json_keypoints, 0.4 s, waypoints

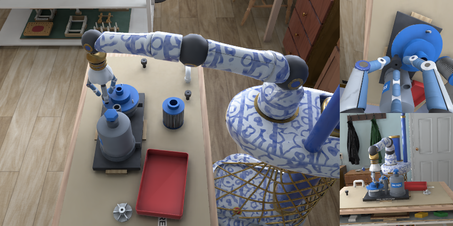R 694 81 962, 1 1 -100, -100 -2 -1, 33, tips 0 -25 147, 21 13 147, -21 12 147. Base. Camera 268 817 1874, 14 -60 -78, -97 -23 0
{"arm": {"points": [692.7, 79.8, 1082.5, 720.1, 81.2, 962.7, 666.9, 80.4, 962.3], "thumb": [0.0, -24.7, 146.6], "index": [21.4, 12.7, 146.9], "middle": [-21.1, 12.0, 146.6]}, "base": [0.0, 0.0, 0.000]}

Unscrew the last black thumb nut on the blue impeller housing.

{"arm": {"points": [693.2, 79.8, 1077.8, 715.9, 81.4, 957.9, 671.9, 80.4, 957.6], "thumb": [0.0, -19.7, 146.6], "index": [16.4, 9.7, 146.9], "middle": [-17.1, 10.0, 146.6]}, "base": [-0.1, 0.0, 0.000]}
